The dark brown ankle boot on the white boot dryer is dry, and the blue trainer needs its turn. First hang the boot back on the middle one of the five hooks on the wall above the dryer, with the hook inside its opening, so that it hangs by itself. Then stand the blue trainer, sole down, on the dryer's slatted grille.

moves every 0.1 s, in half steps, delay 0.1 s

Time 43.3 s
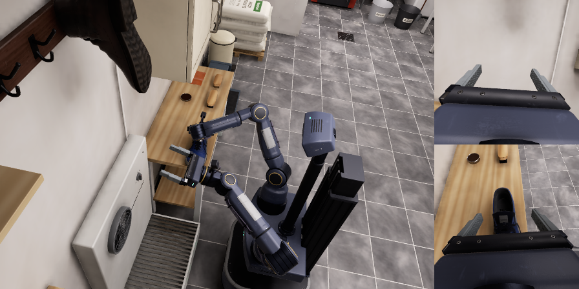C546 R510828591511567573599500485110e576774574 L477726451407468517518500598110e580767384

R492540492
R494548491
R496552493
R499550496
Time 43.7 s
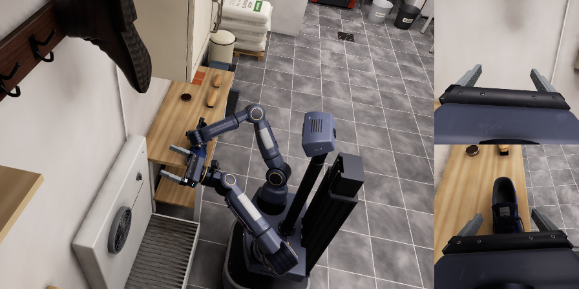C546 R508836589511567574599500486110e572776575 L477726451407468517518500598110e580767384

R500548498500498500500
R500544500
R500536500
R502526500
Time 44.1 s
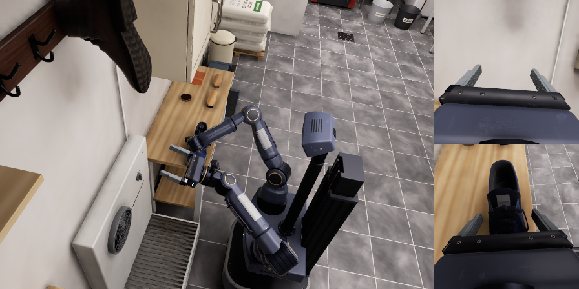C546 R508845589510567574599500487110e569780576 L477726451407468517518500598110e580767384

R502514500
R502506500
hold
hold
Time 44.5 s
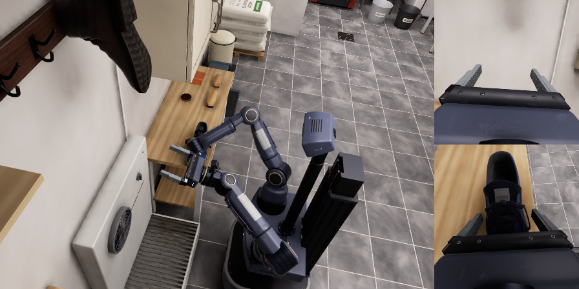C546 R508850589510567574599500487110e568781577 L477726451407468517518500598110e580767384

R500498500500500502460
R500498500500500502460
R502498500500500500460
R502498500500500500460
R502498500500500500460
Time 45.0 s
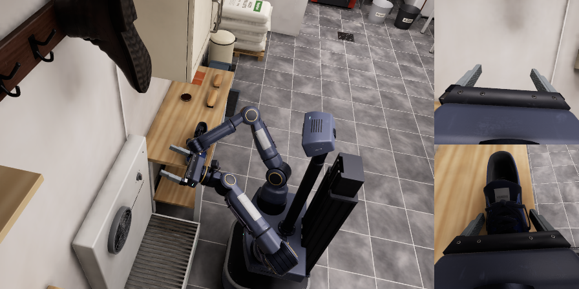C546 R508850589510567574599500487093e568781577 L477726451407468517518500598110e580767384

R502498500500500500460
R502498500500500500490
R502500500500500500490
R500500500500500500490
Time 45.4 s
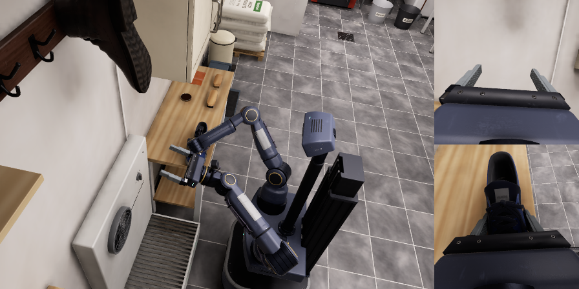C546 R508849589510567574599500487070e568781577 L477726451407468517518500598110e580767384

R500500500500500500490
R500500500500500500490
R502500500500500500490
R502500500498500500490
